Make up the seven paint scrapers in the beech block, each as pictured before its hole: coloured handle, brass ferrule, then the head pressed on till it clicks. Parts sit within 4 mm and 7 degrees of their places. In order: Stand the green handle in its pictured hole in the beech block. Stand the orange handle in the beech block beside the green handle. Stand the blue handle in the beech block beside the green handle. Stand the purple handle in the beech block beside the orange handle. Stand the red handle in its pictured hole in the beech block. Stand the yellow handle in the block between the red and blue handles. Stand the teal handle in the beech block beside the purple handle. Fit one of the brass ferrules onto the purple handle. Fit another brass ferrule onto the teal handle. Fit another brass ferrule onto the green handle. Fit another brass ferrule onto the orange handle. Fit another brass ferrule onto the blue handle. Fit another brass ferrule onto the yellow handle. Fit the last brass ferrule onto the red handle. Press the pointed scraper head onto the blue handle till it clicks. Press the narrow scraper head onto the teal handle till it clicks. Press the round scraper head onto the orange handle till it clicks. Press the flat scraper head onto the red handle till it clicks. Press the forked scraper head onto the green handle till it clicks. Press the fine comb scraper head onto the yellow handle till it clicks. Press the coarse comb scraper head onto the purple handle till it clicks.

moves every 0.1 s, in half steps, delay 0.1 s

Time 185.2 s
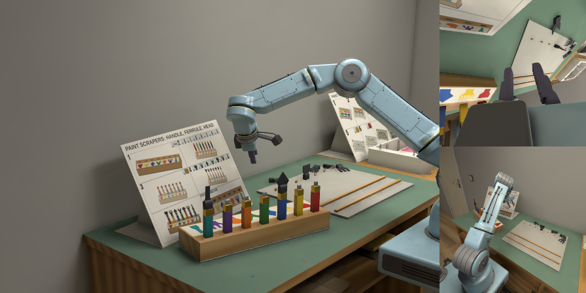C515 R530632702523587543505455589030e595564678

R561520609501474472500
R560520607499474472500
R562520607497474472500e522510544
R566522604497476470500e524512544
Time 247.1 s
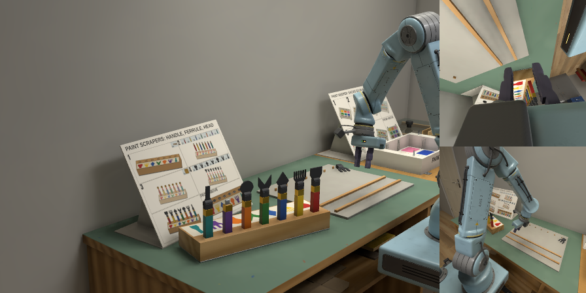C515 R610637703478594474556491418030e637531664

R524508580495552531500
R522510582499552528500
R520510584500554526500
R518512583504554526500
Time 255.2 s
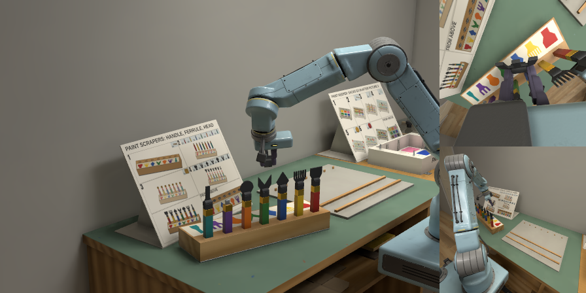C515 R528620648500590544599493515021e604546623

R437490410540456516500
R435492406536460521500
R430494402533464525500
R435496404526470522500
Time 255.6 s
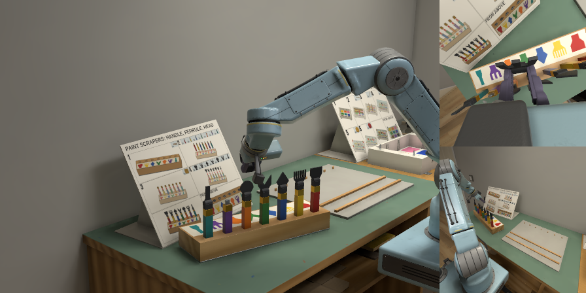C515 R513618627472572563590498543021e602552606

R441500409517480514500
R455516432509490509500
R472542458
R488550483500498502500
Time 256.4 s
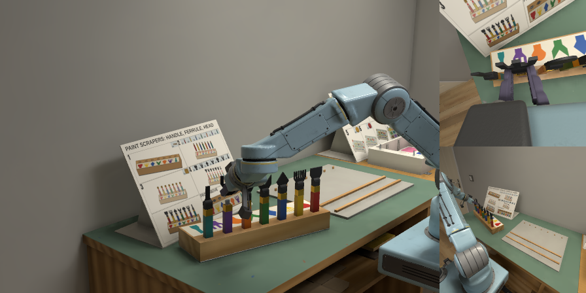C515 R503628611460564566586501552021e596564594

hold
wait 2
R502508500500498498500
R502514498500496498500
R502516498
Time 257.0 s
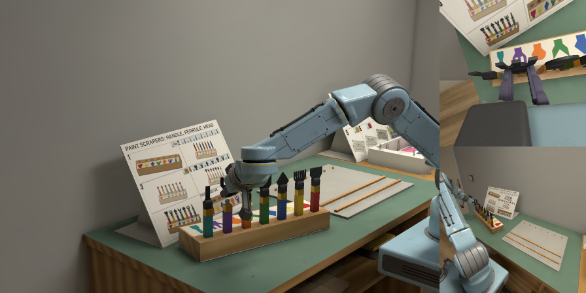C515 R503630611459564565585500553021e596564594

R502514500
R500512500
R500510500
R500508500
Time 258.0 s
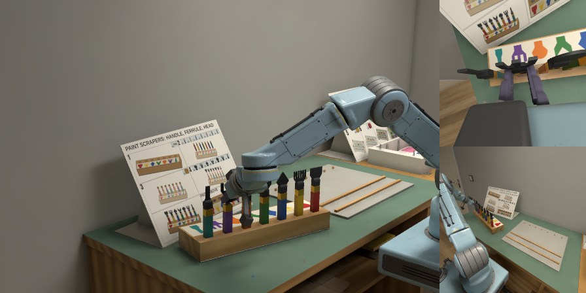C515 R503633611459564565585500553021e596566593

R500516500500500498500
R498520502
R498520502
R500516502
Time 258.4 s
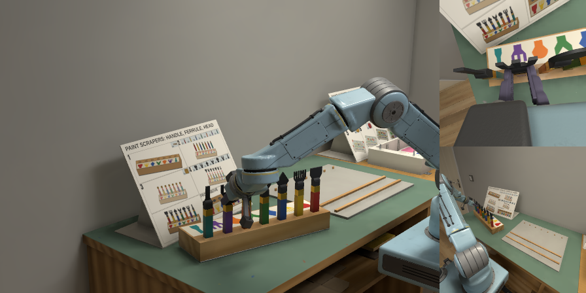C515 R503634611459564565585500553021e595567593

hold
R500514500
R500508500
R500500500
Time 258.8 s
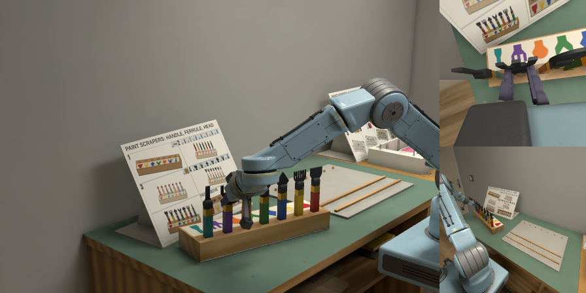C515 R503634611459564565585500553021e595567593

R500496500
R500492500
hold
R500496500
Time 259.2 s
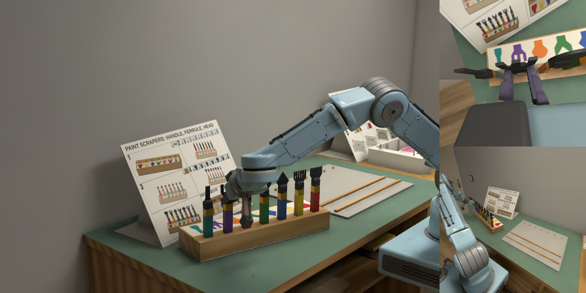C515 R503633611460565565585500553021e596566594

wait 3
R500502500
R500504500
R500506500
hold
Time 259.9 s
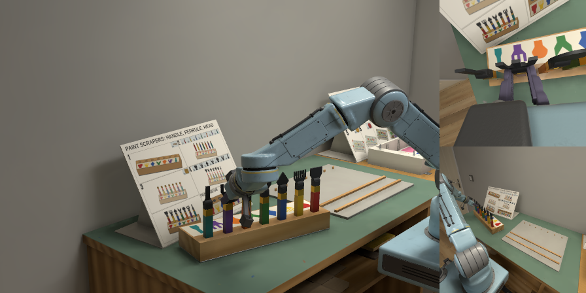C515 R503633611460565565585500553021e595566593

hold
hold
R500500500500500500510
R500500500500500500509
hold
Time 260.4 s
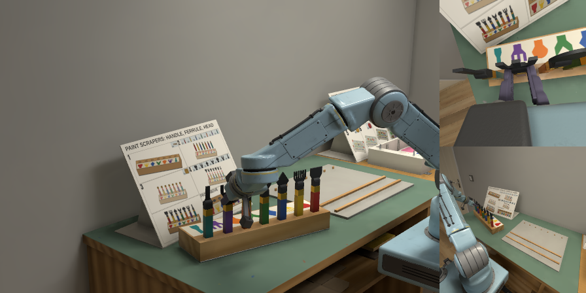C515 R503634611460565565585500553025e595566593

hold
R500498496
R501494490
R506484481
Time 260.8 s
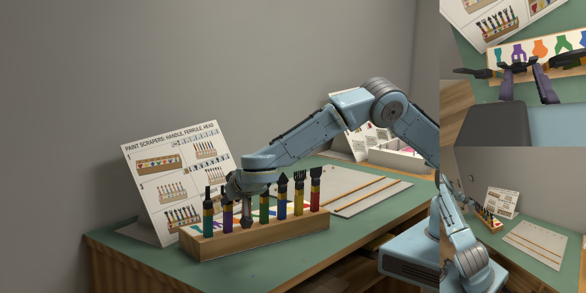C515 R503633611460565565585500553030e596566593

R513470473
R521452466
R523434464
R521426466
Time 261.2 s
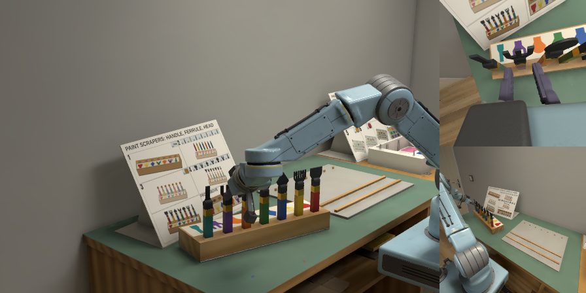C515 R507625604460565565585500553030e601562591

R517428470
R516442476
R510458483
R505476489
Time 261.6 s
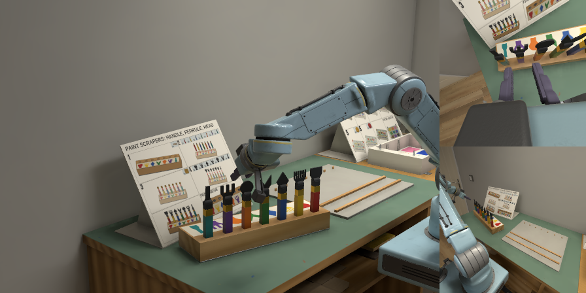C515 R510611598460565565585500553030e605558591

R502490496
hold
hold
hold
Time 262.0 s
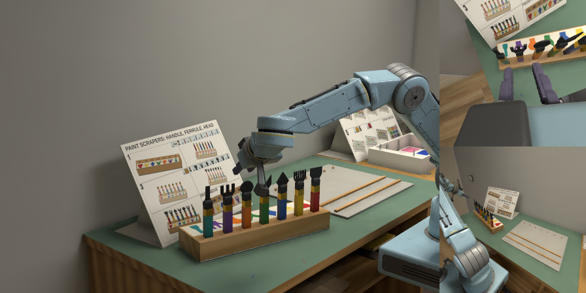C515 R511609597460565565585500553030e606557591

hold
hold
hold
hold
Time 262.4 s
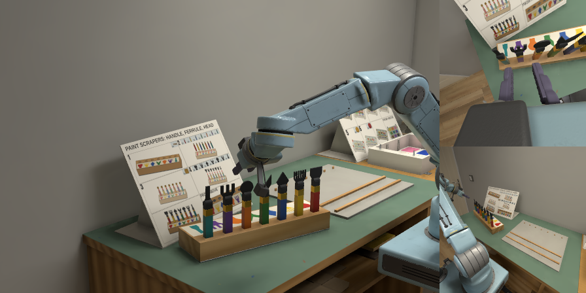C515 R511609597460565565585500553030e606557591

hold
hold
hold
hold
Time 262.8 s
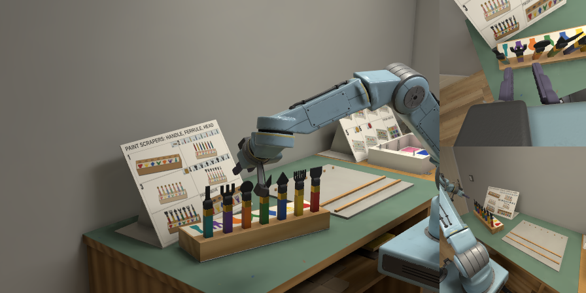C515 R511609597460565565585500553030e606557591

done
